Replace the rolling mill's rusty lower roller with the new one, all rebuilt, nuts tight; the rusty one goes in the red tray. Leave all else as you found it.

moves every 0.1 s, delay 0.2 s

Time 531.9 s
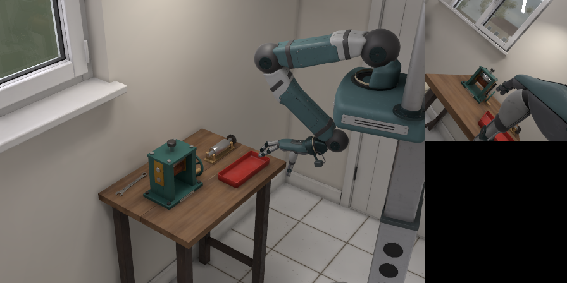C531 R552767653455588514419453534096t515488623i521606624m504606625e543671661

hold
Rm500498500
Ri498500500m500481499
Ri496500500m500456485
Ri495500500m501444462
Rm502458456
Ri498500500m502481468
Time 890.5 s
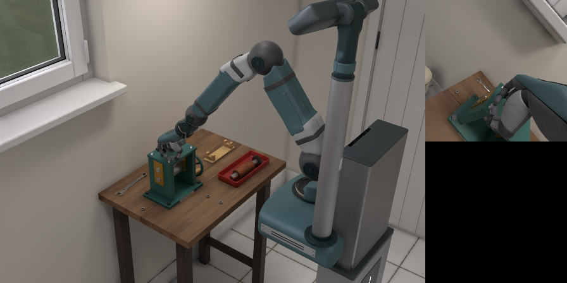C531 R459768661503600504414501550002t518534606i518557608m506544563e535651614

R500504500
R499506501
R499505501500501501500
R500503500499502501500
R500502500497505502500
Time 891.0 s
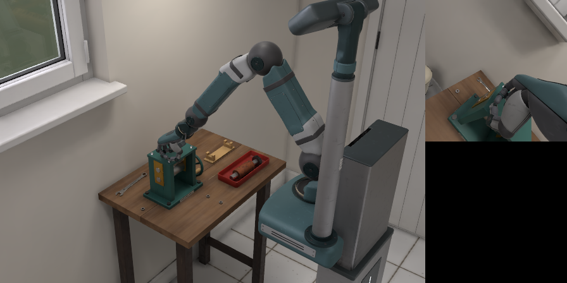C531 R459769661503600504414501550002t518534606i518557608m506544563e534652615

R500502500496507502500
R501501500496507503500
R501501501496508503500
R501502501495508503500
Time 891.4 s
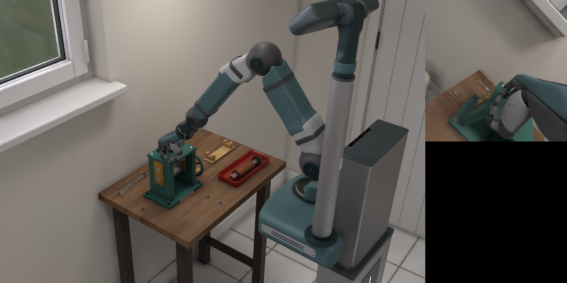C531 R459770661500600500417500556002t517534606i518558607m506544563e534652615

R500502500495508503500
R500502500495508503500
R501502500496508503500
R501502500496507503500
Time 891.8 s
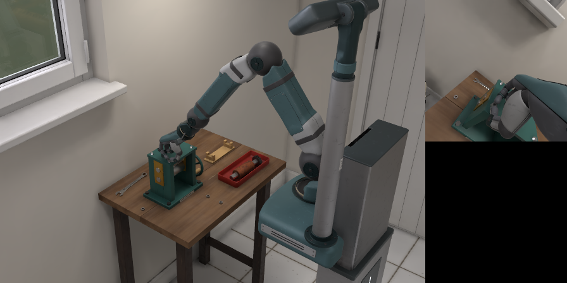C531 R459770661495600493424500565002t517534606i518558607m506544563e534652615

R500501500496506502500
R500501500
hold
hold
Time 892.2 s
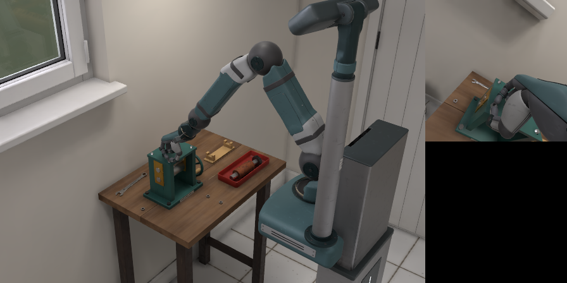C531 R459770661490599488431502573002t517534606i518558607m506544563e534652616

Rt500501499i500498499
Rt499500500i500499500
Rt500497501i500502500
Rt500495501i499504500
Rt500495501i499505500
Rt500498499i499504500m500500501
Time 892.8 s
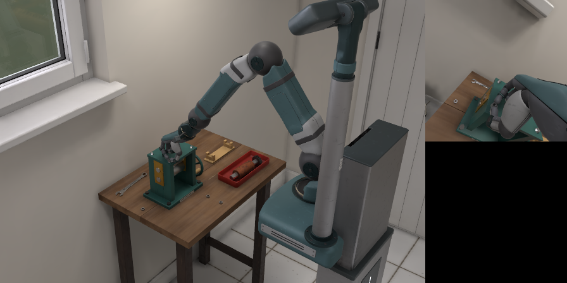C531 R459770661489599488432502573004t517532607i518558607m506544563e534652616

Ri499503500m500499505
Rm500499506
R500501500501499500500m500500506
R500501500502497499500m500500506
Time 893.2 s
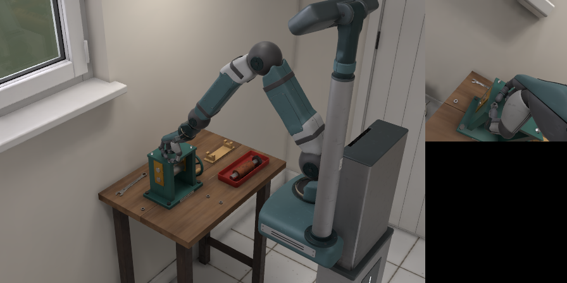C531 R459770661490599488432502573010t517529606i518563607m506544565e534652616

R500501500503495498500m500500505
R500500500504493497500
R500500499504493497500m500500502
R500501499504494497500
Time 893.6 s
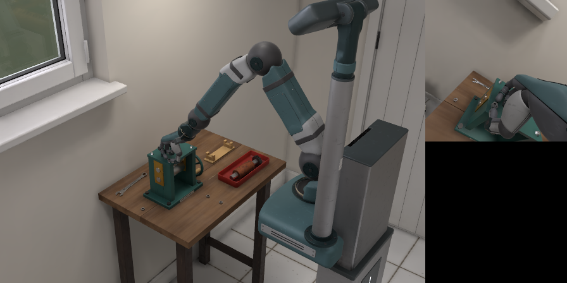C531 R459771661492599491428501569010t517529606i518564607m506543572e534652616

R500501500504494497500
R500501500504493497500
R500501499504494498500
R500501499503495498500
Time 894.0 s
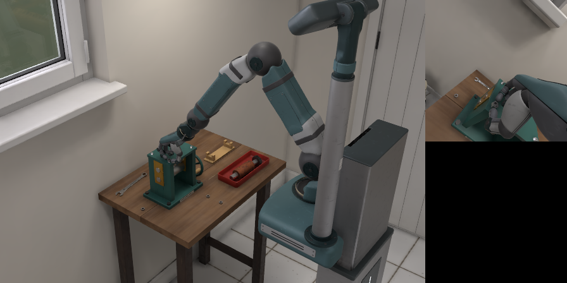C531 R459771661497600496421500562010t517529606i518564607m506543574e534652616

R500501500502496498500
R500500500
hold
hold
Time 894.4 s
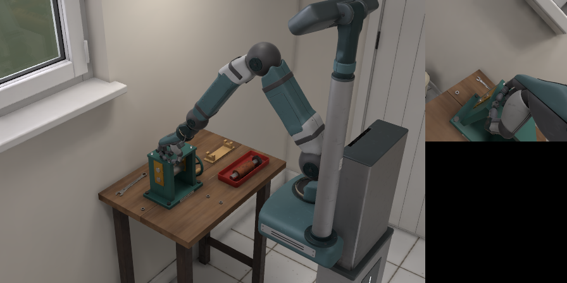C531 R459771661500600500417500556010t517529606i518564607m506543574e533653616

hold
R496499495500498500500
R493498489500497500500
R499498490
R507500494
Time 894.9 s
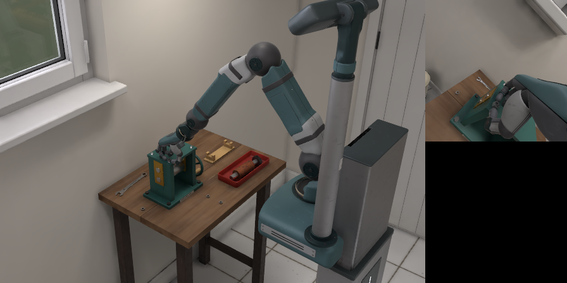C531 R458771660500600500416500555010t517529606i518564607m506543574e533652615

R509501498500501500500
R507501502
R504501504500501500500
R503501506500502500500i500499500
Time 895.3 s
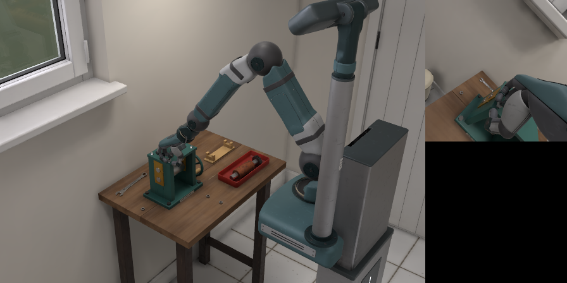C531 R460771657500600500416500554010t517529606i518565607m506543574e534651614

R505501506
R506501505
R506501503500502500500i500497500
R507500502i500496499
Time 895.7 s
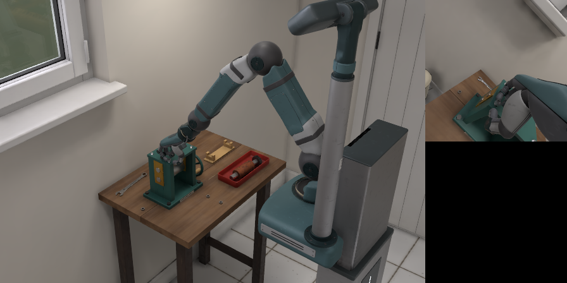C531 R461771659500600500417500555011t517529606i517567608m506543574e535651615

R507499503i501495499
R503499505500501500500
R492499509i501495499
R483500512
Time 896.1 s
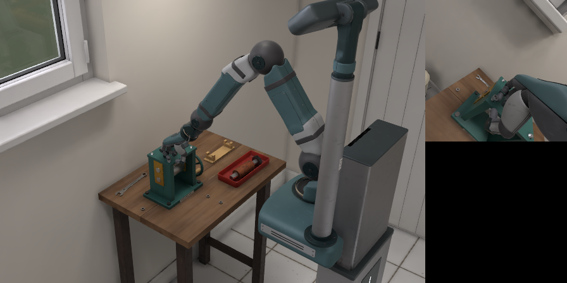C531 R463771661500600500418500557011t517529606i517566608m506543574e536651615

R484501508i500501500
R491502500500499500500
R496500495
R497500495500499500500t502501500
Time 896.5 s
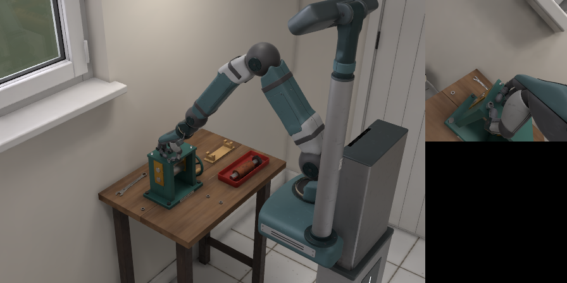C531 R458771664500600500418500557009t517529606i518562608m506543574e533653617

R496500495500499500500t504501500
R495500496500499500500t505501500
R493500497501499500500t506502499
R492500500501499500500t505503499
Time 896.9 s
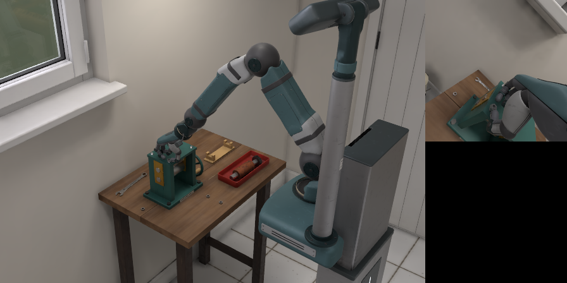C531 R457771662500600499417500556010t514528607i518564608m506543574e532653616

R494499500500499500500t502504498
R498498497500499500500
R508498491t499503498
R517500488t498502499
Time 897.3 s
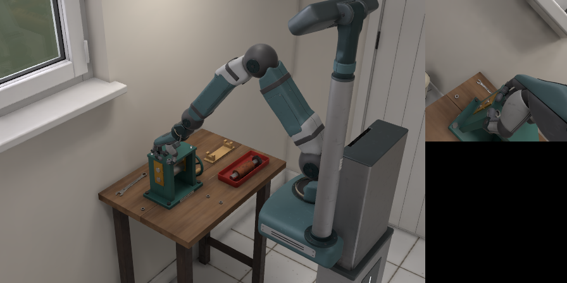C531 R455771661500600500416500554010t521528607i518564608m506543574e531654616

R516501493t498499500
R510502500500501500500t498498501
R504501504
R503501506499502499500i499500500
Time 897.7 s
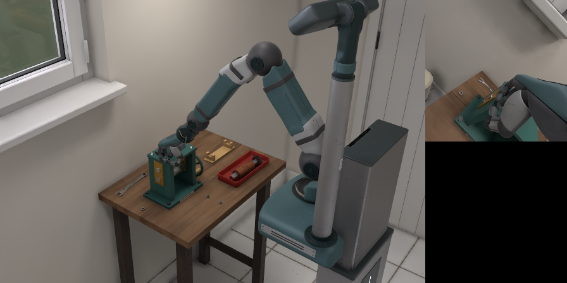C531 R460771657500600500416500554008t519531606i518564608m506543574e534651614

R505501506i499499500
R506501505500502500500
R506500503i500497499
R507500502500501500500i500496499
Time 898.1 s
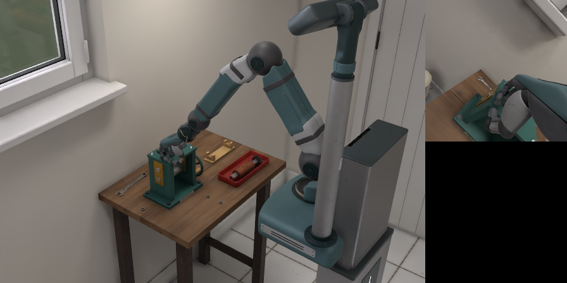C531 R461771659500600500417500556011t518529606i517567608m506543574e534651615

R506500503500501500500
R503499505500501500500i501495498
R492499509
R483500512i500497499
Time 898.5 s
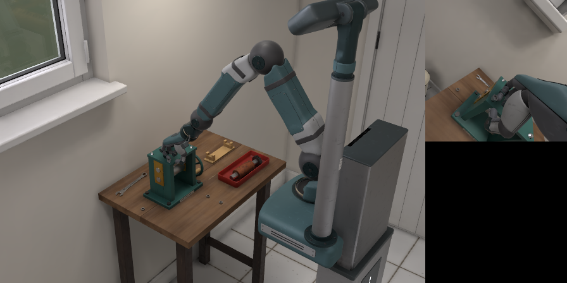C531 R463771661500600500418500557011t518529606i517566608m506543574e536651615

R484501508i500501500
R490501500500499500500i500502501
R496500495
R497500495500499500500
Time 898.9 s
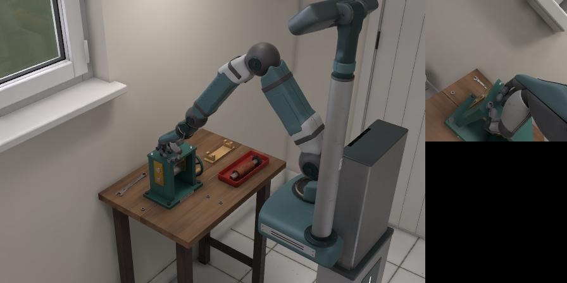C531 R458771664500600500418500557010t517528607i518563607m506543574e533653617

R496500495500499500500t504501499
R495500496
R493500498501499500500t505502499
R492500501501499500500t504503498
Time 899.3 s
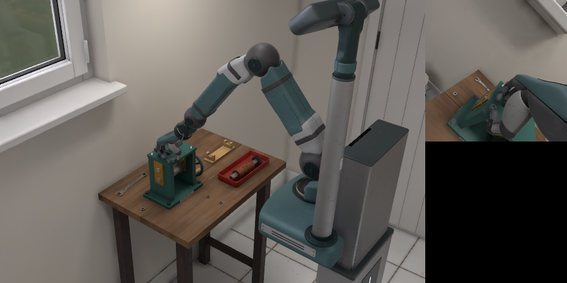C531 R457771662500600499417501556011t514528607i518565608m506543574e532654616

R493499500500499500500t502504498
R497498497500499500500t500504498
R508498491t498504498
R518499487
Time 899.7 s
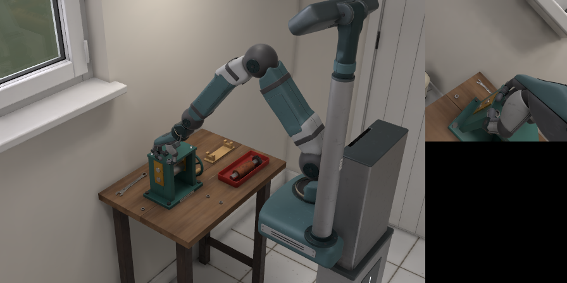C531 R454771661500600500416500554011t521528607i518565608m506543574e531654616

R516500492500501500500t498500500
R510502500t499498501
R504503505t499498501
R504502507499501499500i499499500
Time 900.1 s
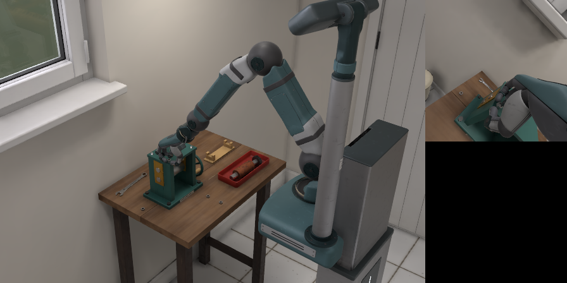C531 R460770657500600500416499554008t519531605i518565608m506543574e534651614

R504501507499502500500
R505501505i499497499
R506500503500501500500
R507500502500501500500i500496499
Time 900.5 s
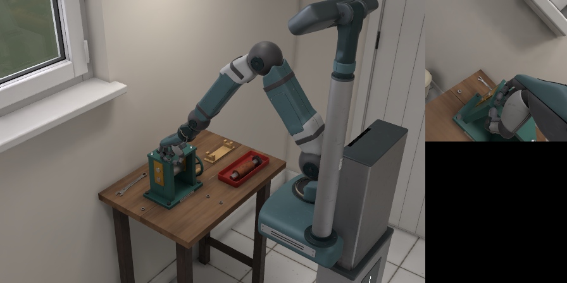C531 R461771659500600500417500555011t518530606i517567608m506543574e534652615

R507499503500501500500
R504499505500501500500i500495499
R492499509500501500500
R482500512i500497499
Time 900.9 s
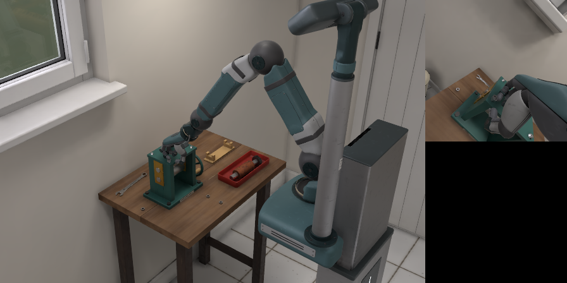C531 R463771661500600500418500557010t518529606i517566608m506543574e536651615

R484501507500499500500i500501500
R491502500
R496500496i500502500
R497500495500499500500
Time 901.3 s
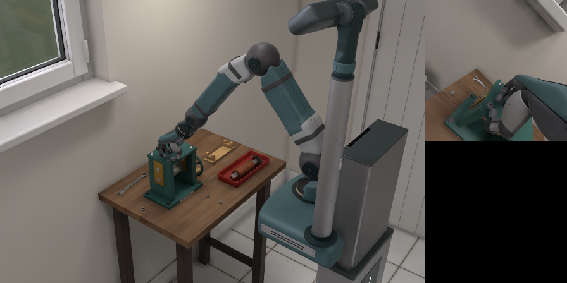C531 R458771664500600500418501557009t517529606i518562607m506543574e533653617

R496500495
R495500496500499500500t505501500
R493500498
R492500500501499500500t505503498
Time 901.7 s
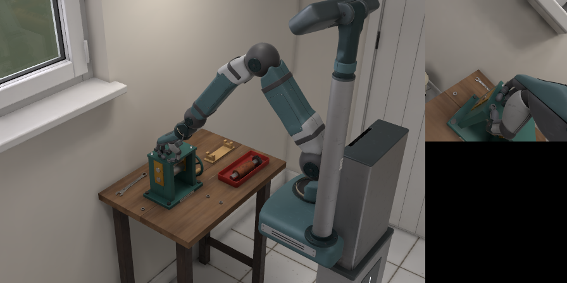C531 R457771662500600499417501556011t514528607i518564607m506543574e532654616

R493499500
R496499497500499500500t500504498
R503499494
R510499493t498503499
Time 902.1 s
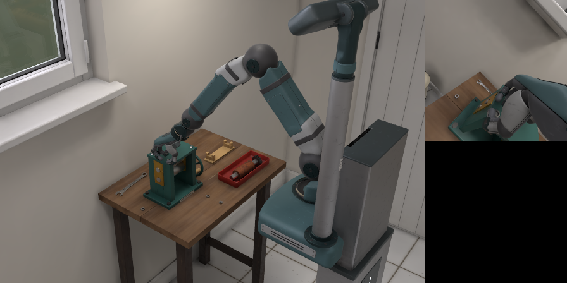C531 R455771661500600500416500554011t521528607i518564607m506543574e531654616

R511500499500501500500t498500500
R509501506500502500500
R505501507t499498501
hold
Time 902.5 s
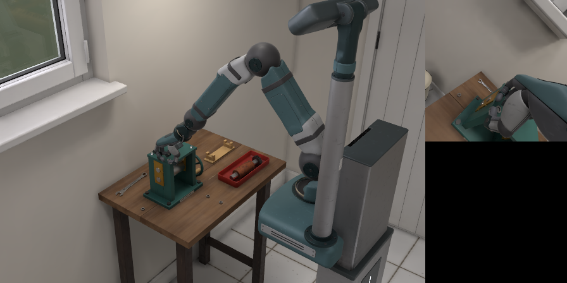C531 R457771659500600500416500554008t519531605i518564607m506543574e533652615

hold
Rt499500500
Rt499500500
hold
R500500499
R497499494500499500500
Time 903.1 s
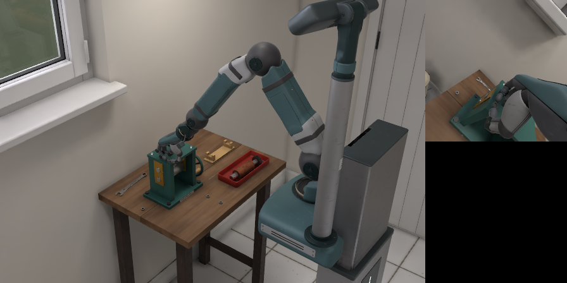C531 R459771661500600500417500556009t518530606i518564607m506543574e533652615

R494499490500498500500
R500499490
R507500494
R509501498
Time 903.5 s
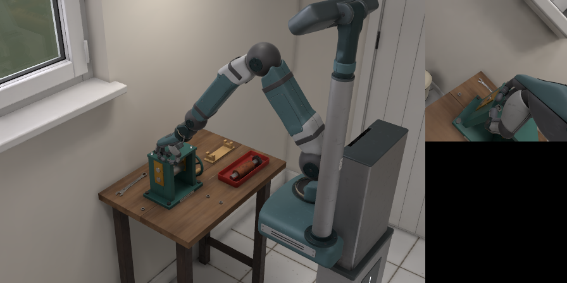C531 R457771658500600500416500554009t517530606i518564607m506543574e533652615

R507501502500501500500
R505502505
R504501507500502500500
R506501508
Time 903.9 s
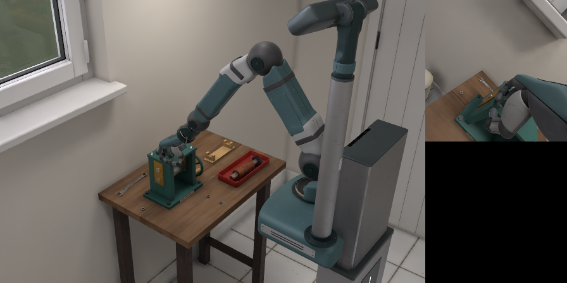C531 R460771657500600500416500554010t517530606i518566607m506543574e534651614

R507501506499502500500i499497500
R506501502i499496499
R506500501500501500500i500495499
R507500503500501500500
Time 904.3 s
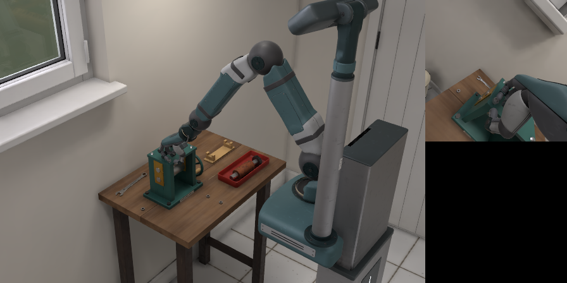C531 R461771660500600500417500556011t517529606i517567609m506543574e535651615

R504499505500501500500i500494498
R493499509
R482500512i500497499
R484501508i500501500
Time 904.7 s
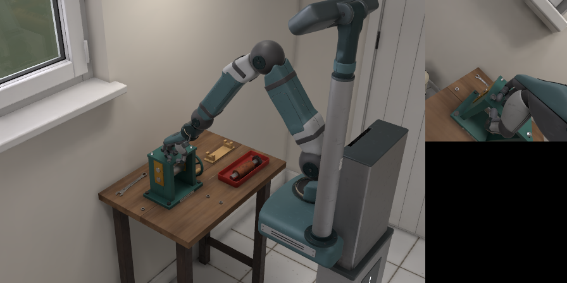C531 R463771662500600500418500557009t517529606i518563608m506543574e536651615

R491501501500499500500
R496500496i500502501
R497500494500499500500t502500500
R496500494500499500500
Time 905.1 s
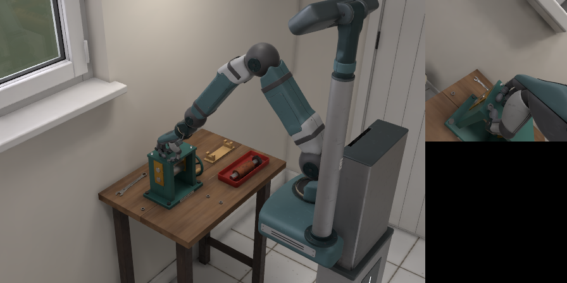C531 R458771664500600500418500557009t515529607i518563607m506543574e533654617

R495500495500499500500t505501500
R494500498t506502499
R493500501500499500500t506503498
R493499500
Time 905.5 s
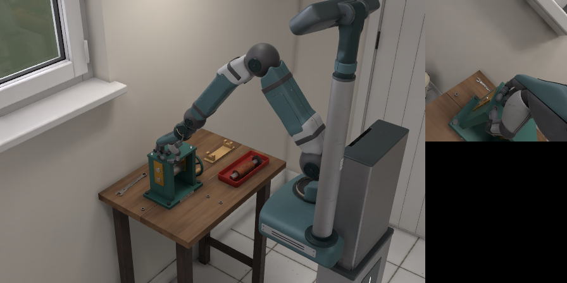C531 R457771661500600500417500555012t516527608i518564608m506543574e532653616

R497499496500499500500t501504497
R508499491t499504498
R518499488t498502499
R516500493t497499501
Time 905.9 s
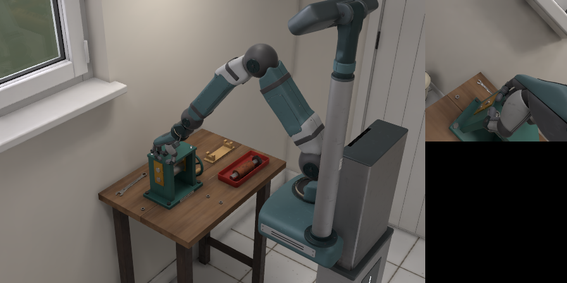C531 R455771660500600500416500554009t521530606i518564608m506543574e531654615

R510502500500501500500
R505502505
R504502506i499499499
R506502507499502500500
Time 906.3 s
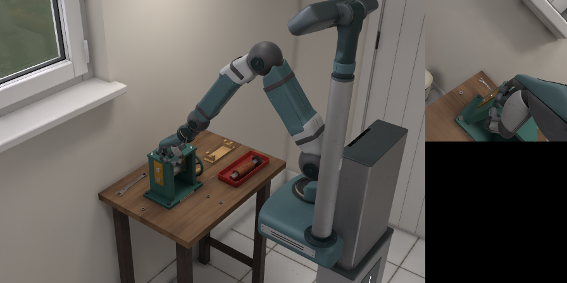C531 R460771657500600500416500554009t518530606i518565608m506543574e534651614

R507502507i499497499
R506501503500501500500i500496499
R506500501500501500500
R506499503i500495498
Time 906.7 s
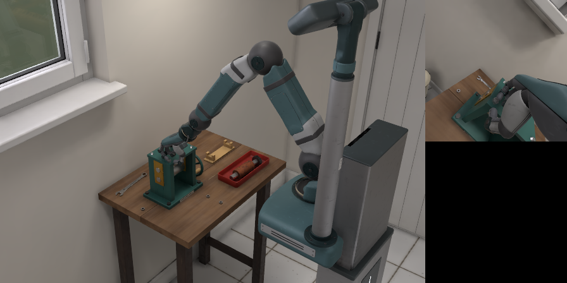C531 R461771660500600500417500556011t518529606i517567608m506543574e535651615

R504499505500501500500
R493499509500501500500i501495498
R483500512i500497499
R484501508500499500500i500501501
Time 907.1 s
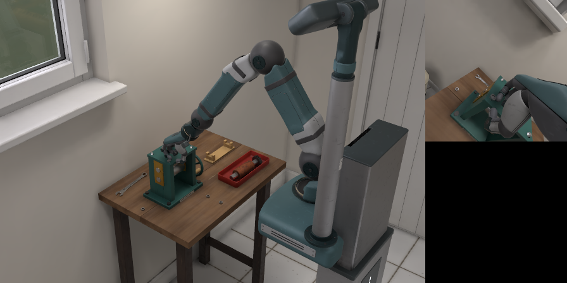C531 R463771662500600500418500557009t518529606i518564607m506543574e536651615

R490501501
R496500496
R497501494500499500500
R496501494
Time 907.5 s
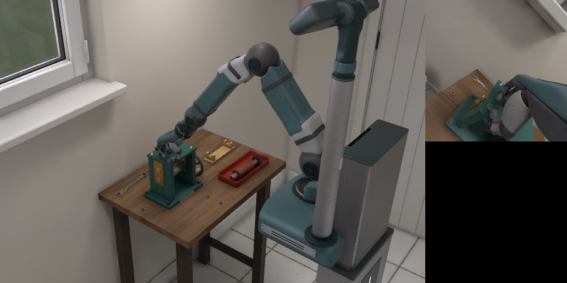C531 R458771664500600500418500557010t515529607i518564608m506543574e533654617

R495500494500499500500t507500500i500501500
R493500495500499500500
R492501496500499500500
R491500498501499500500t510503498
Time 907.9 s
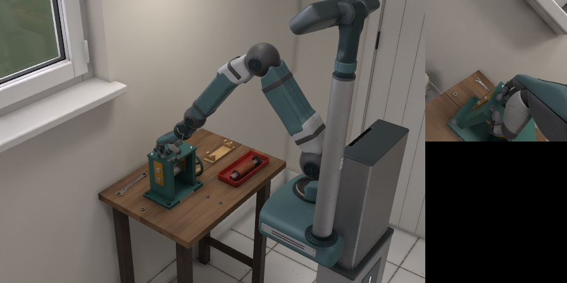C531 R457771662500600499417501555011t510528607i518564608m506543574e532654616

R496499498500499500500t505503497
R510499493t503502498
R519499488t498500500
R517500493t496499501
